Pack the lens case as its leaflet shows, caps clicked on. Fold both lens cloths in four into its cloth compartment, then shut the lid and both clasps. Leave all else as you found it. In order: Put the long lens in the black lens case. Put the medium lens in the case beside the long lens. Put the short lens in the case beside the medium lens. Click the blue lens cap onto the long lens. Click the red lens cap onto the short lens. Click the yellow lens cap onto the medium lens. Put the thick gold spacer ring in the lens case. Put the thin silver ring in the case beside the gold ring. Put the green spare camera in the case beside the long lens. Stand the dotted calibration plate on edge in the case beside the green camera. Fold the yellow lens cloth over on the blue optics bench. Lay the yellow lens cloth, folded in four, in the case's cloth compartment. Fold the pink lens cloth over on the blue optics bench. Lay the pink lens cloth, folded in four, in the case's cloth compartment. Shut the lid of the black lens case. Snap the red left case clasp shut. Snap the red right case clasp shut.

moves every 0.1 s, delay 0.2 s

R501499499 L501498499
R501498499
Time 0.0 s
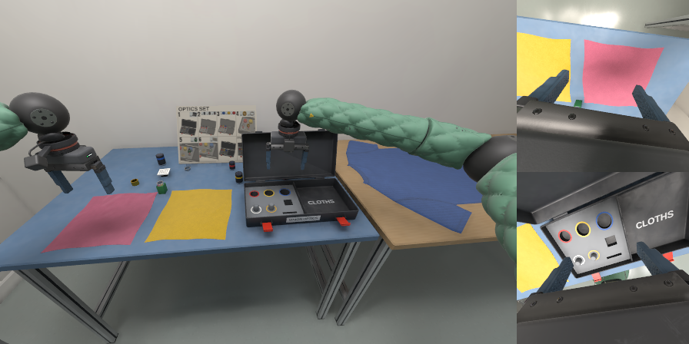C534 R524593397500600500600500498110e637553342 L381587356500600500400500502110e307550255

R501497499 L501499499
R501495499e496499503 Le501496505
R501493499e497497502
R501492499e496495503 Le501493504
R501491499e496495503 Le501491504
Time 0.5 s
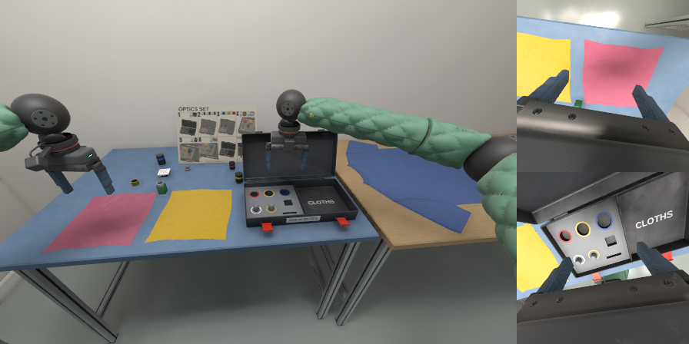C534 R524592397500600500600500498110e637554342 L381588356500600500400500502110e307551255

R500488499e496491503 Le501486504
R501489498e496492503 Le501489504
R501486499e496490503 Le500488504
R501484499e496488503 Le501487504
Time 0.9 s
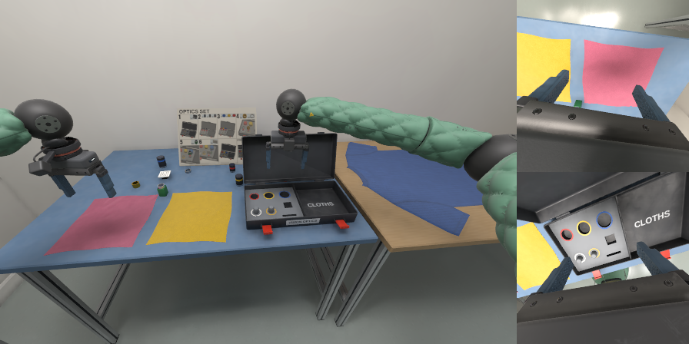C534 R524592397500600500600500498110e637553342 L381591356500600500400500502110e307551254

R501483499e496486503 Le501486504
R501482498e496486503 Le501486504
R501480499e496485503 L501498499e500486505
R501480499e496484503 Le501483504
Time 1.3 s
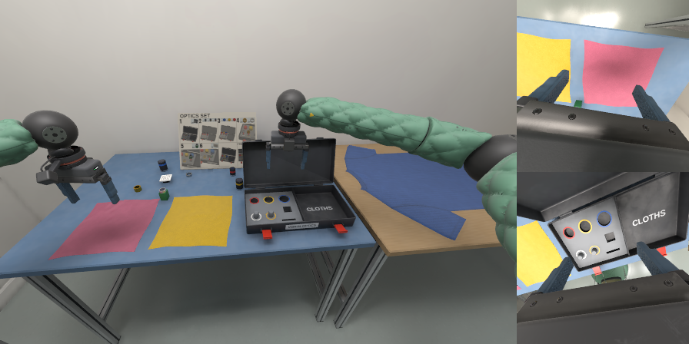C534 R524592396500600500600500498110e637554342 L381597356500600500400500502110e307552254

R501479499e496482503 Le501481505
R501478499e496482503 Le501481505
R501477499e496482503 Le501482505
R501476499e496481503 Le501482506
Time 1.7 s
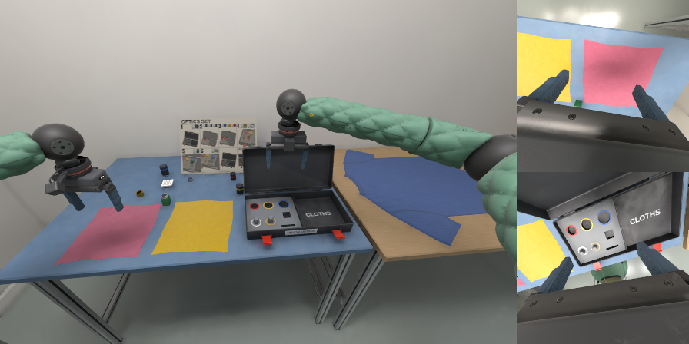C534 R524592396500600500600500498110e637554342 L381605356500600500400500502110e307554253

R501476498e496481503 Le501482506
R501477498e496482503 Le501481507
R501477499e496481503 Le501480507
R501477499e496480503 Le501479507
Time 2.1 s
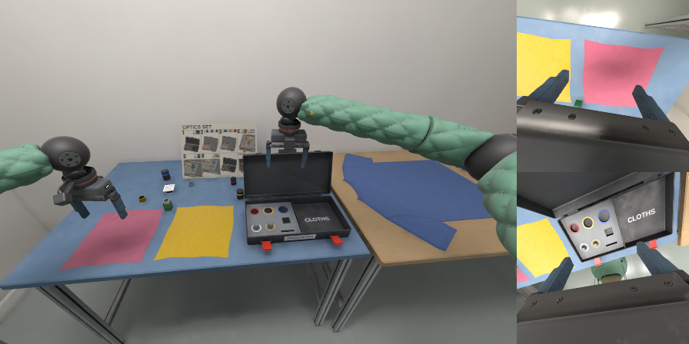C534 R524591396500600500600500498110e637553342 L381613355500600500400500502110e307555253

R501476499e496479503 Le501478508
R501475499e496478503 Le501477509
R501474499e496478503 Le502477509
R501474498e496479503 Le502478509
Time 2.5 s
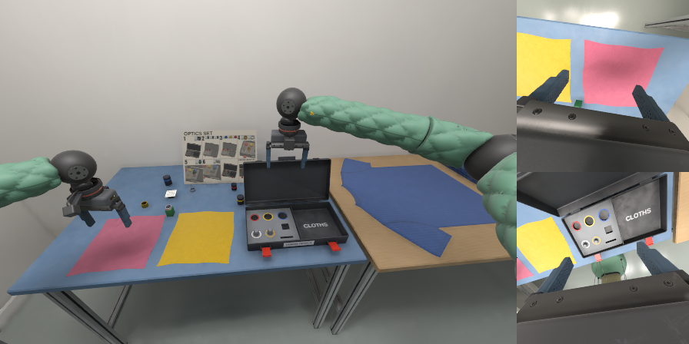C534 R524591396500600500600500498110e637554342 L381622355500600500400500502110e307557253

R501475498e496479503 Le502478510
R501476499e496478503 Le502478510
R501476499e496478503 Le502478511
R501475499e496479503 Le502478512
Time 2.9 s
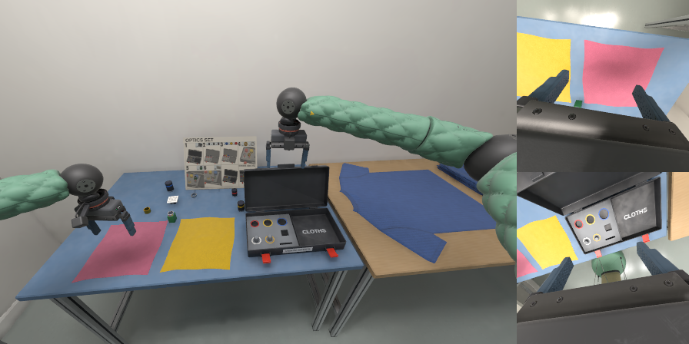C534 R524591396500600500600500498110e637554342 L381632355500600500400500502110e307558254

R501475499e496479503 Le502477512
R501477499e496480503 Le502478513
R501478498e496480503 Le503479513
R501478498e496480503 Le503479513
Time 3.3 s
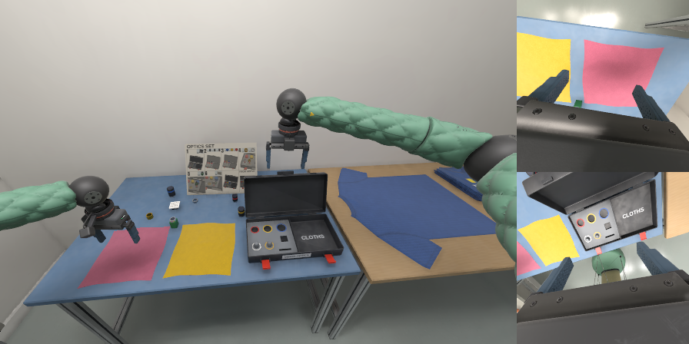C534 R524592396500600500600500498110e637554341 L381642355500600500400500502110e307559256

R501480499e496482503 Le503480513
R501481499e495484503 Le503483513
R501483499e495486503 Le503486512
R502483499e495487503 Le503487512
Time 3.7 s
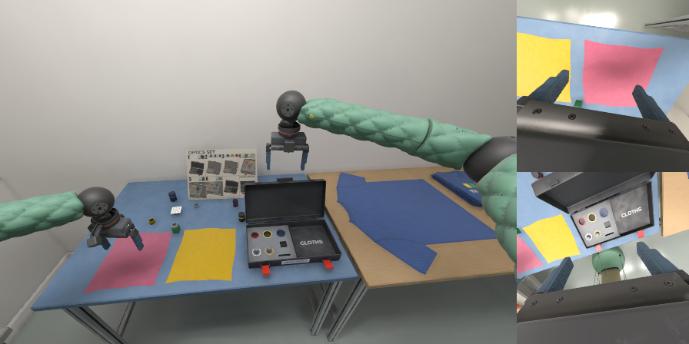C534 R524593396500600500600500498110e637555341 L381652355500600500400500502110e308560258

R502484499e496488503 L501497499e502487512
R501486498e495490503 Le503489512
R501487498e495491503 Le503491511
R501488499e495493503 Le503492510
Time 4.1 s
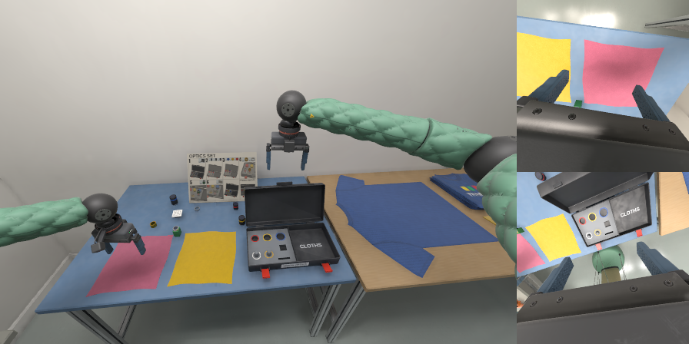C534 R524593396500600500600500498110e637554341 L381657355500600500400500502110e308559260

R501490499e495494503 Le503493510
R501493498e494496504
R501495498e494498504 L501497499
R501496499
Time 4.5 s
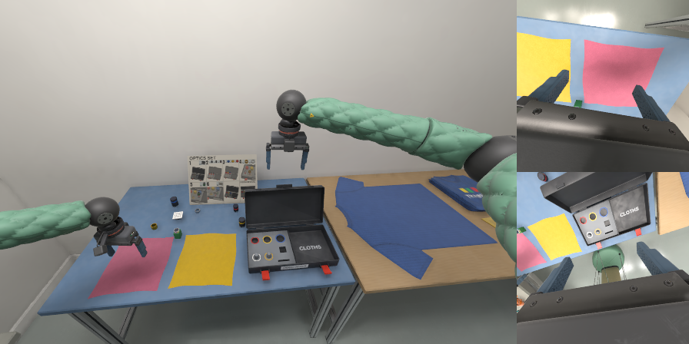C534 R524593396500600500600500498110e637554341 L381661355500600500400500502110e308560262

hold
hold
hold
hold
R502498498 B502500500
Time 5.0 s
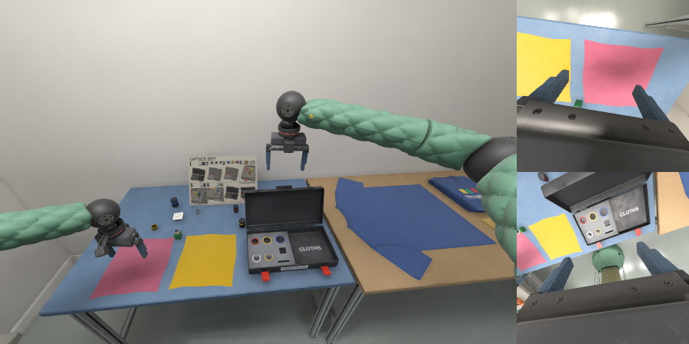C534 R524593396500600500600500498110e637554341 L381662355500600500400500502110e309560262

B506500500
B511500500
B517500499
B523500499
L501499500 B528500499
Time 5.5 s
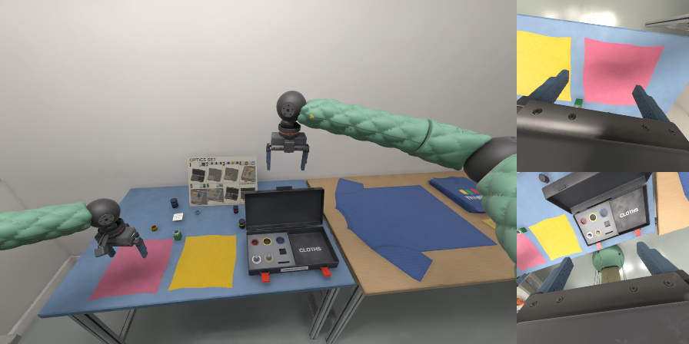C533 R524593396500600500600500498110e637554342 L381662356500600500400500502110e309560264

B530500500
B532500499
B533500499
B533500499
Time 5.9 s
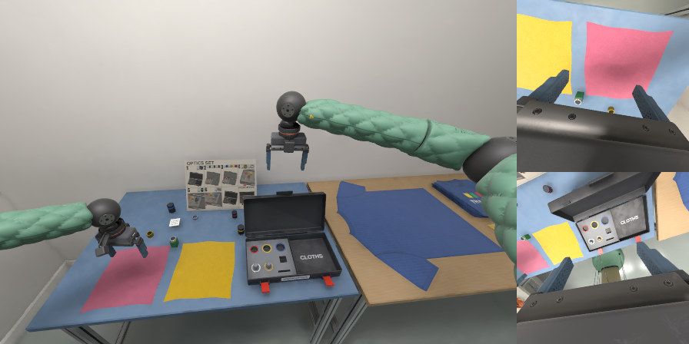C534 R524593397500600500600500498110e637554341 L381662356500600500400500502110e309560263

B531500499
B528500499
B524500499
B519500500
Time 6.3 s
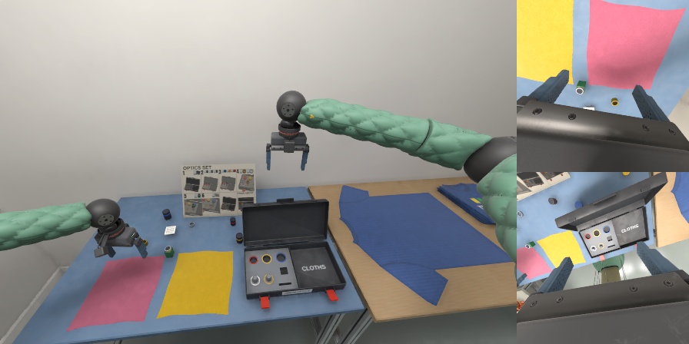C534 R524593396500600500600500498110e638554341 L381662355500600500400500502110e309560262

B514500500
hold
hold
hold
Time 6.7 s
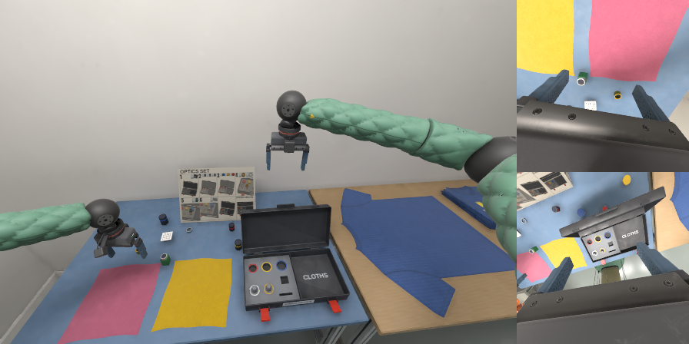C534 R524593395500600500600500498110e638554340 L381662354500600500400500502110e308560260

hold
hold
hold
hold
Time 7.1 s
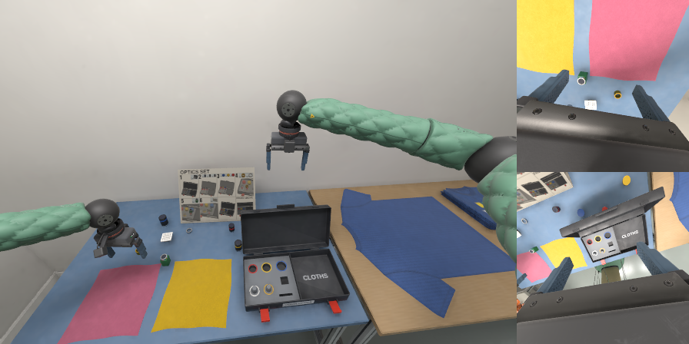C534 R524593396500600500600500498110e638554341 L381662355500600500400500502110e308560262

hold
hold
R502499498 L501498499
R506502502 L499499508
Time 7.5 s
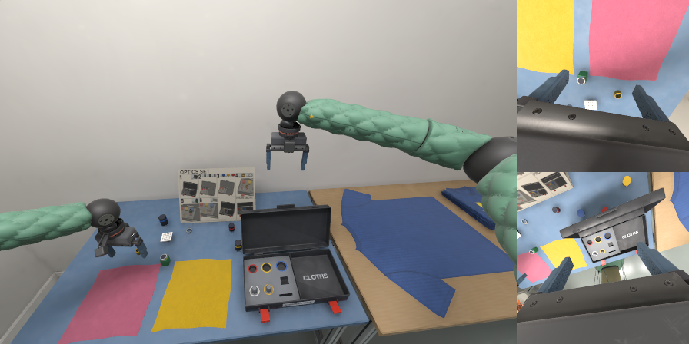C534 R524593396500600500600500498110e637554341 L381662355500600500400500502110e309560262

R511507508500499500492 L498501519500500500494
R518512515500498500500 L496503532
R523517520500498500487 L494504542500500500491
R526518521500498500500 L493504546
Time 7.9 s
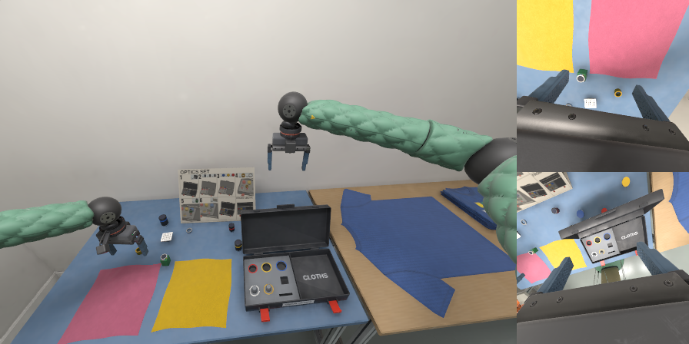C534 R526594398500600500600500498110e638555341 L381663359500600500400500502109e309560265

R525517520500498500495 L493503546500500500496e515500542
R525516519501498500500 L492503546e517497544
R525517519501498500495 L492503545501500501496
R525517519501498500500 L493503544
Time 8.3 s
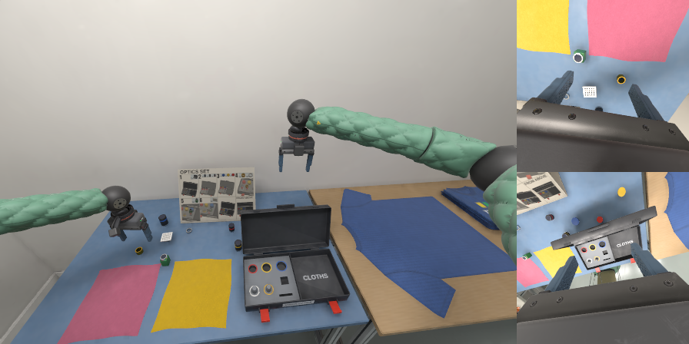C534 R535602406500600499600500501092e642558338 L377665376501600499400501502096e313560278

R525517520500497500495 L493504545501500500495
R525517521 L493507547501499500500
R525518521500498501495 L493509546501498500493e525507543
R526518521501498500500 L494512545500496501500e528509545
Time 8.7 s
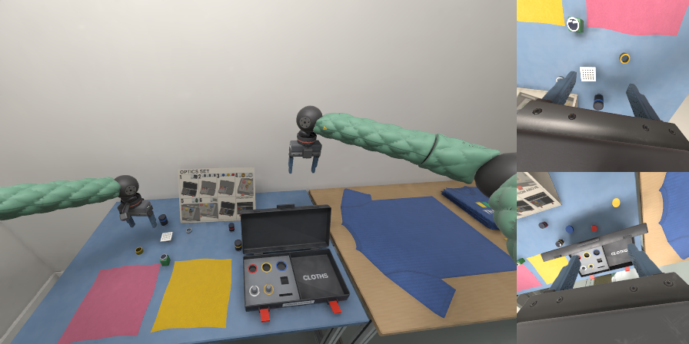C534 R545609415500600500600500505082e644562335 L374667396500600499400500502087e320560292

R526517520501497500495e496508502 L495513544500494501493e529511543
R524517520 L496515542501493501500e531515542
R524514520501498500500 L495513541501493500497e532515540
R519514514 L496511531501495500500e528516534
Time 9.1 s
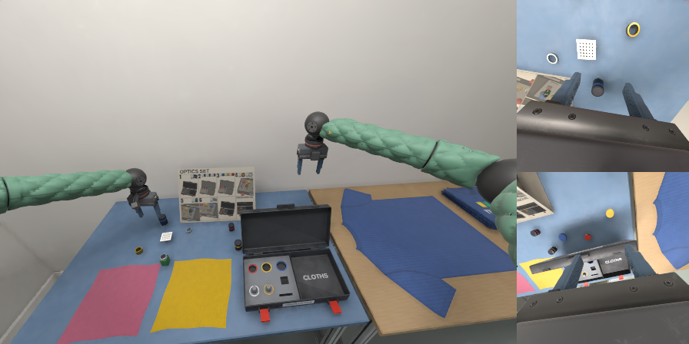C534 R555617423500600499600500508072e646564334 L371672414500600499400500497073e328562307

R512507508501499500500 L498507519501497501500
R505501503 L500501508
R503499499500499500497
R501498498500500500497 L500497498
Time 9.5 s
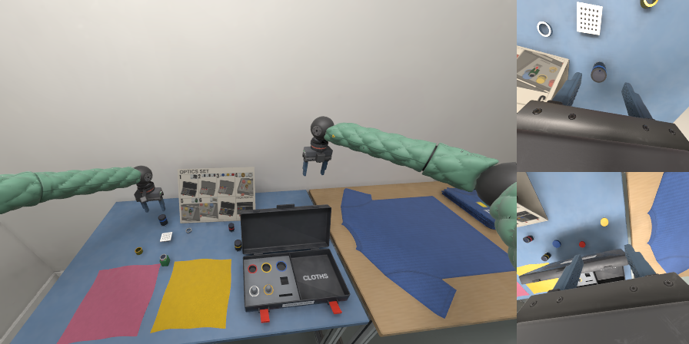C534 R562623430500600500599500510072e646566333 L369678428500600500401500490070e336566316

hold
hold
hold
hold
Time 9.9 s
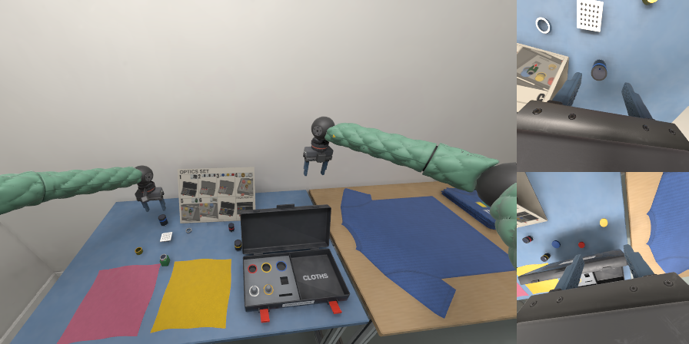C534 R563623430500600500599500510069e646566333 L369678429500600500401500489070e337567317

hold
R501498498 L501497498
R502497497 L501495498
hold
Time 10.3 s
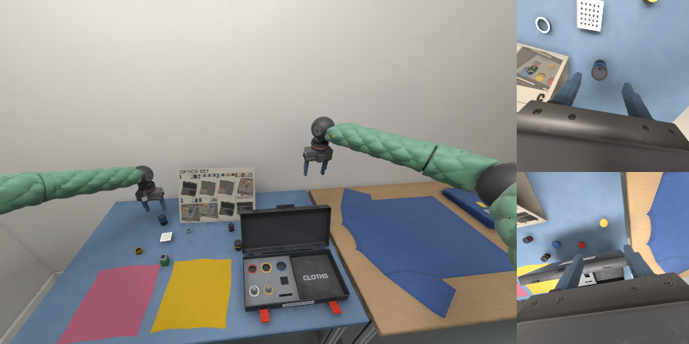C534 R562623430500600500599500510069e646566333 L369678429500600500401500489070e337567317

hold
L501498498
hold
L501500499
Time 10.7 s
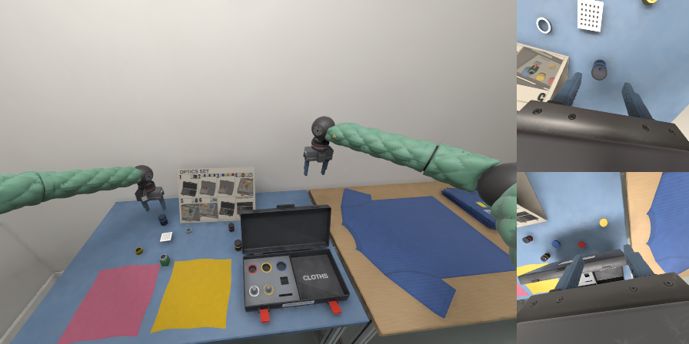C534 R563623430500600500599500510069e646566333 L369678428500600500401500489070e336566317

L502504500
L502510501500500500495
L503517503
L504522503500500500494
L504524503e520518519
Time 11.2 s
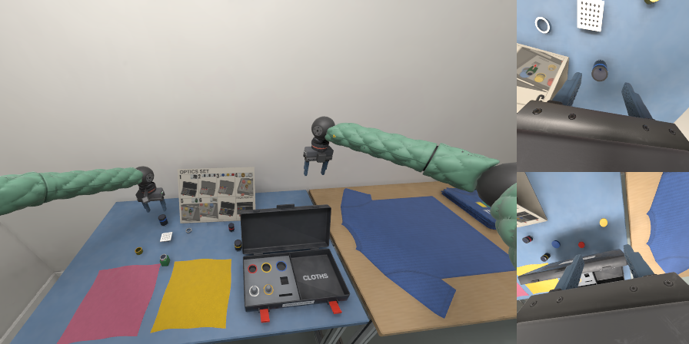C534 R563623430500600500599500510069e646566333 L369680429500600500401500489067e337568318

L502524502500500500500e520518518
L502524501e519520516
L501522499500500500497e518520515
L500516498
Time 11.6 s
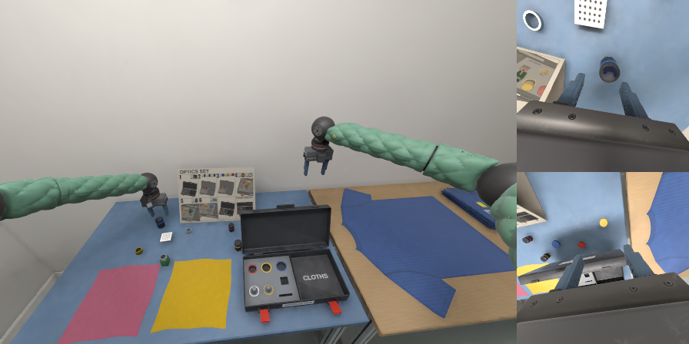C534 R563623430500600500599500510069e646566333 L370691431500600500401500489061e341573322

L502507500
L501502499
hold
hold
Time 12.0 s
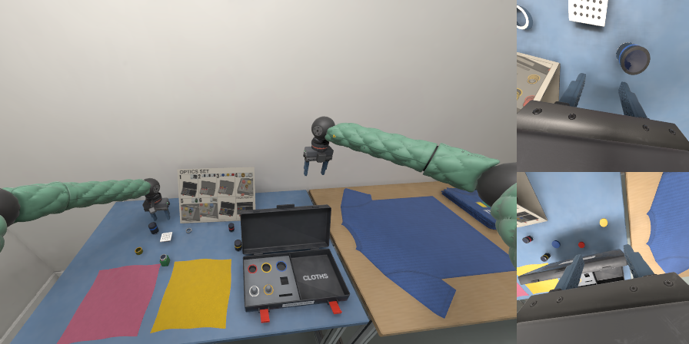C534 R563623430500600500599500510069e646566333 L370698431500600499401500489058e344577323

hold
L496498498501500500504
L491498497501500500514
L484498494
L483497491500500500503
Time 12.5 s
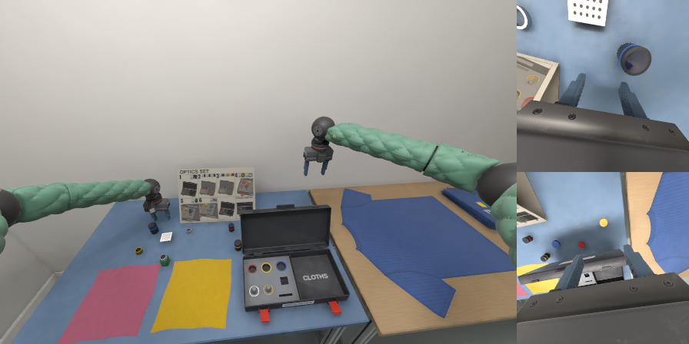C534 R563623430500600500599500510069e646566333 L370698431500600500401500490058e344577323

L487497485
L495497479500500500497
L501498475
L502498476e496499496
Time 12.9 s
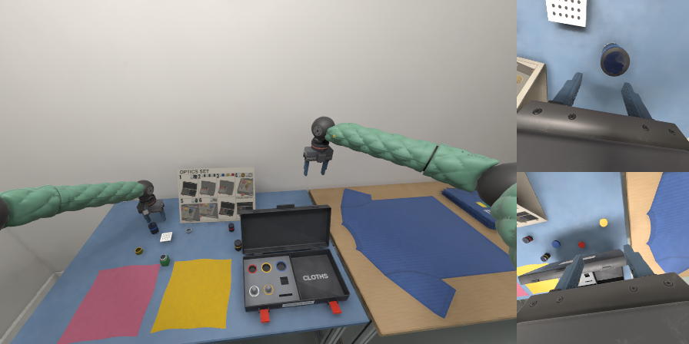C534 R563623430500600500599500510069e646566333 L363698427501600500401501489069e340577319

L503498481
L502497487
hold
hold
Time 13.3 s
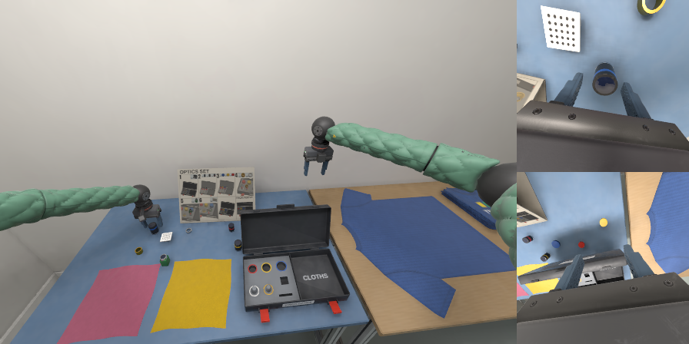C534 R563623430500600500599500510069e646566333 L364698419501600500401501489067e335574314

hold
L501498498500500501460
hold
hold
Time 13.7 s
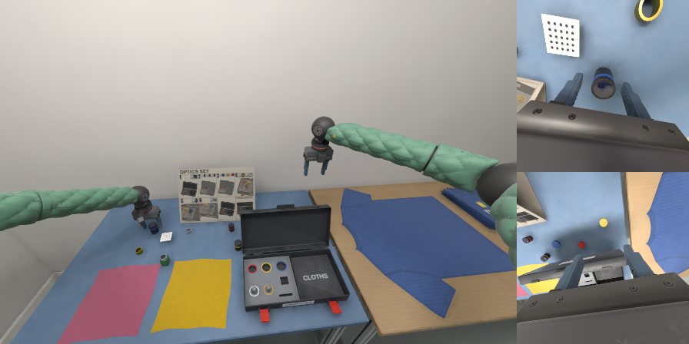C534 R563623430500600500599500510069e646566333 L364698417501600500401501489067e334574313

hold
hold
hold
hold
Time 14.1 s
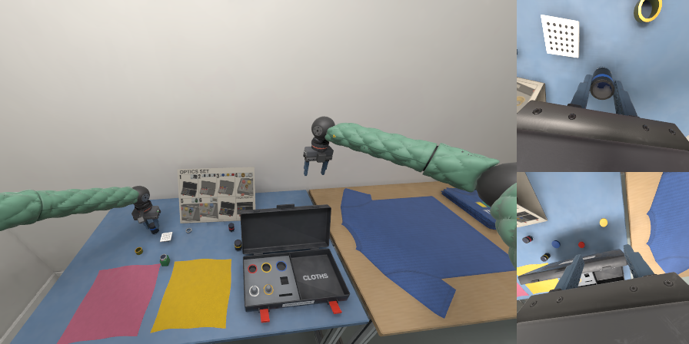C534 R563623430500600500599500510069e646566333 L364698417500600500401500489037e334574313

hold
L501488499
L502477499
L502462498
R501498498 L504454496e497486499
L511452492e496483497
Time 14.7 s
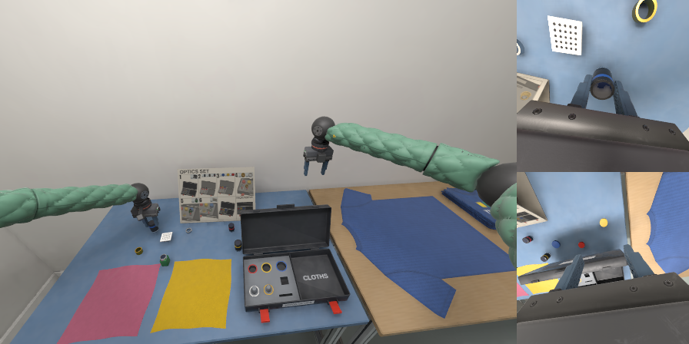C534 R563623430500600500599500510069e646566333 L364693417500600500401500489037e333572311

L520458486e497486498
L530472479e499492500
L537486475e501497502
L542494472e503500504
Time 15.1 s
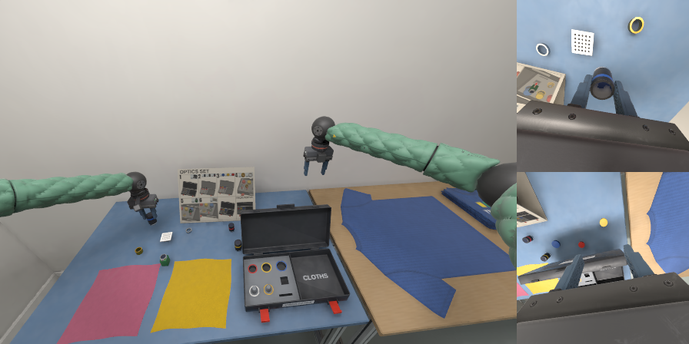C534 R563623430500600500599500510069e646566333 L369675414500600501401500489037e328564307

L542497472e505501507
L542496472500500499500e504500506
L541497471e506502509
L542496471e506503509
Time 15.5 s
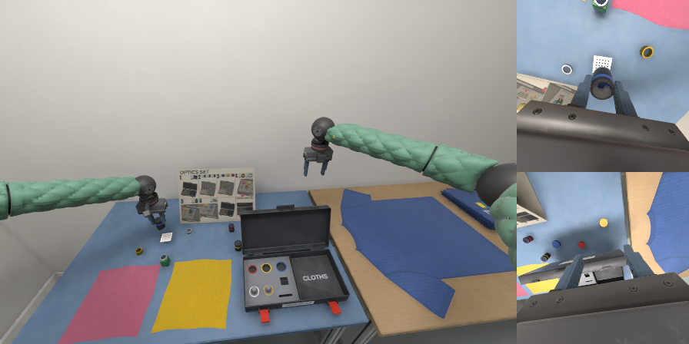C534 R563624430500600500599500510069e646567333 L386675403500600500401500489037e327563304

L542496471e509502513
L543498470e509504513
L542497472e510504514
L542496472e511502516
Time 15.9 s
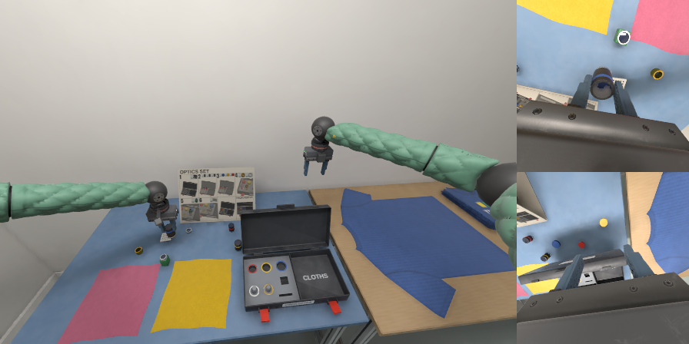C534 R563623430500600500599500510069e646566333 L403673392500600501401500489037e327562305

L542497471
L541497471
L542496472
L543497473
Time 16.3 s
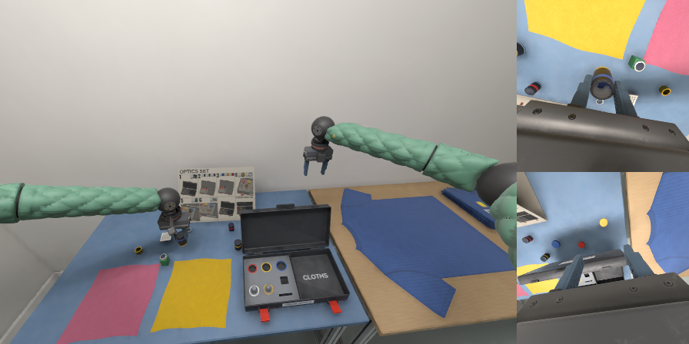C534 R563622430500600500599500510069e646566333 L419672380500600501401500489037e329562308

L543498475e520505525
L545498479e524504529
L547499483e530507533
L550500486e533509535
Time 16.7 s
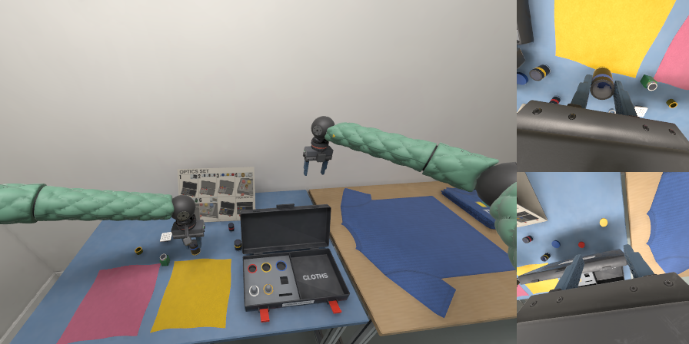C534 R562623431500600500599500510069e646567333 L437672370500600501401500489037e334564315

L549501490e536511535
L550501491e538511535
L549502491e538511533
L550501491e541510533
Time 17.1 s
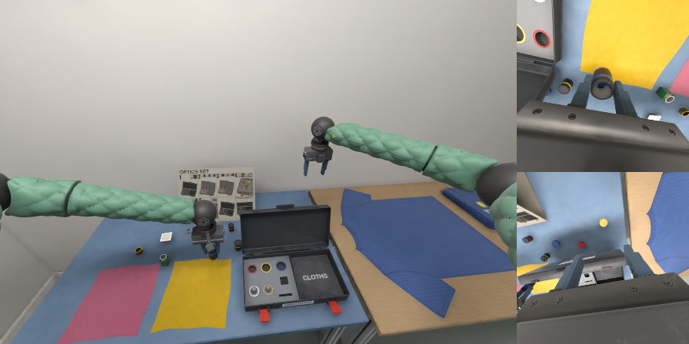C534 R562623430500600500599500510069e645567333 L456673365500600500401500489037e345566327

L549500491e541512530
L548501491e541512528
L549502491e544514527
L549501491e545511526
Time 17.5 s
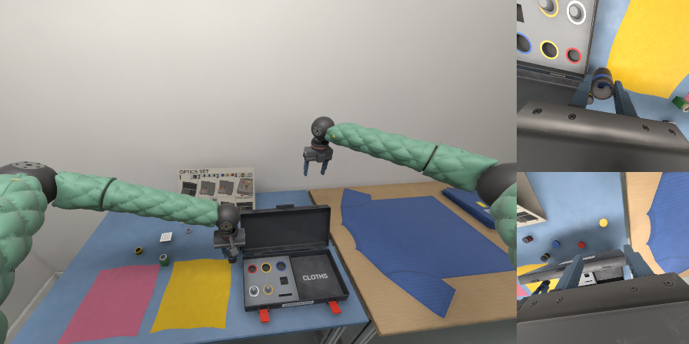C534 R562623430500600500599500510069e645566333 L476674362500600500401500489037e359570339

L546501491e542512522
L535500493e533510516
L522500495e523508510
L509499497
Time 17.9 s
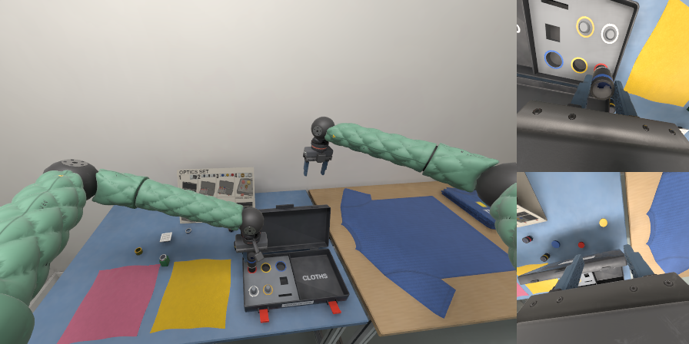C534 R562623430500600500599500510069e645566333 L495676359500600500401500489037e376574349

hold
hold
hold
hold
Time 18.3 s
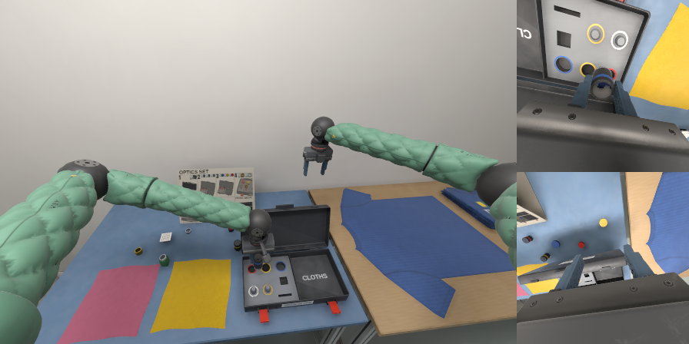C534 R562623430500600500599500510069e645566333 L499676358500600500401500489037e381576352

hold
hold
L498499500
hold
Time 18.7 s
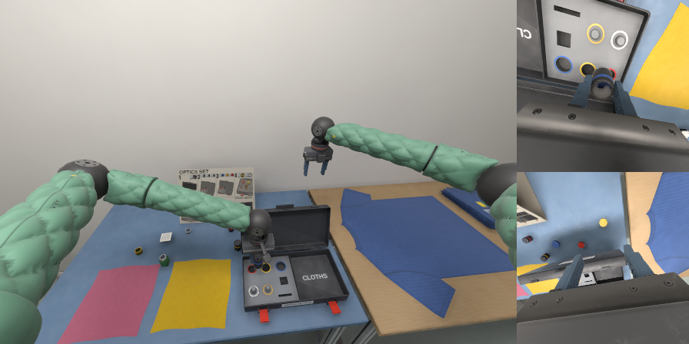C534 R562623430500600500599500510069e645566333 L499676358500600500401500489037e382576352

hold
hold
hold
L506500501
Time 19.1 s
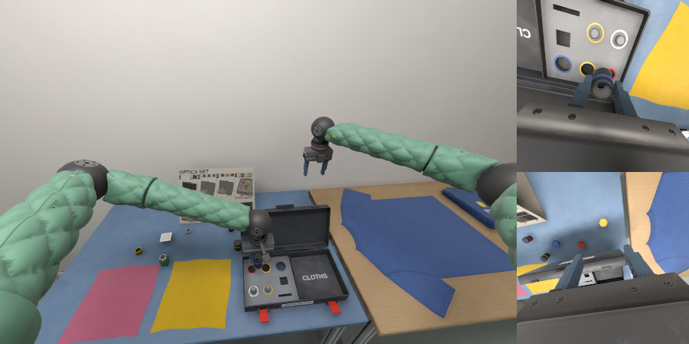C534 R562623430500600500599500510069e645566333 L499676359500600500401500489037e381576351

L514503503
L523505507
L529506509e532511511
L533507510e536510512
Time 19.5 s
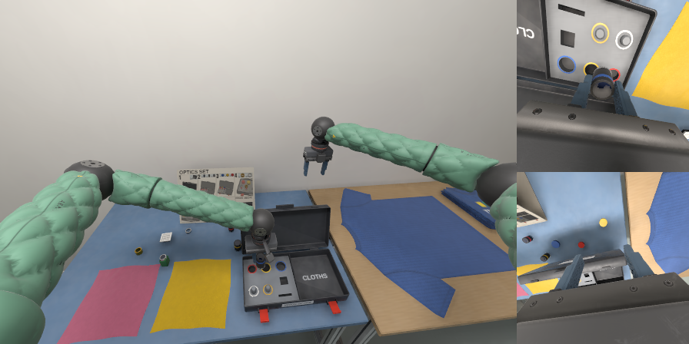C534 R562623430500600500599500510069e645566333 L503677360500600500401500489037e384577353

L533508509e537510511
L531510509
L529511508500500500500
L520511505
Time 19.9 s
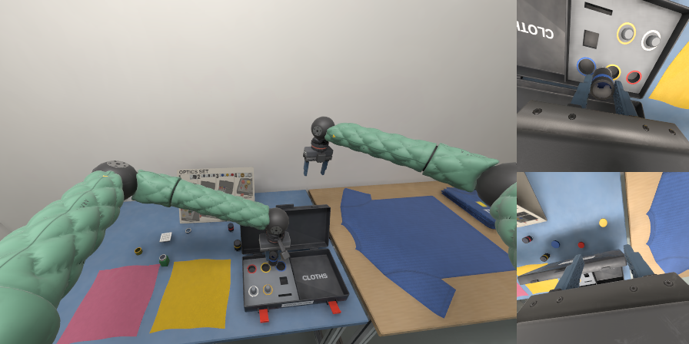C534 R562623430500600500599500510069e645566333 L516681364500600500401500489037e397580357

L511508503
L503505501
hold
hold
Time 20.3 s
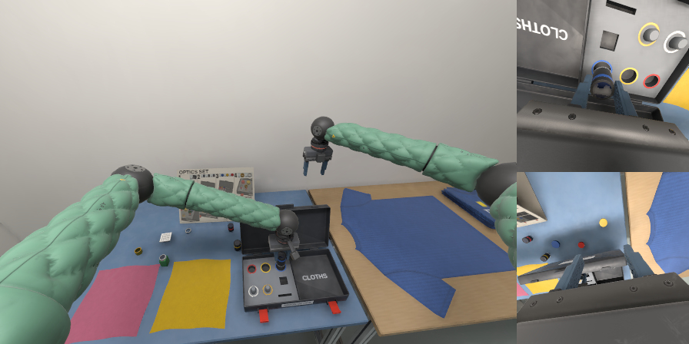C534 R562623430500600500599500510069e644566333 L524686367500600500401500489037e406584359

hold
L500500498
L500503498
L499507498
L499509499
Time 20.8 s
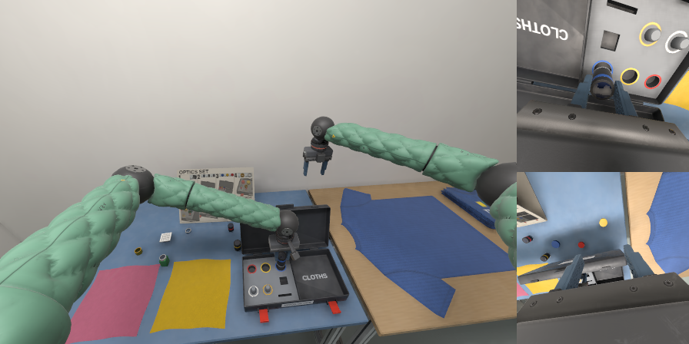C534 R562623430500600500599500510069e645566333 L524686367500600500401500489037e407585359

L499510499
L499509498e506506500
L499507498
L499503499
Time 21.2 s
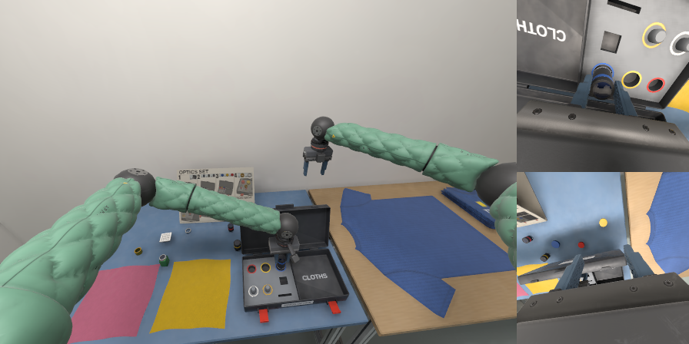C534 R562623430500600500599500510069e644566333 L524690367500600500401500489037e407587358

hold
hold
hold
hold
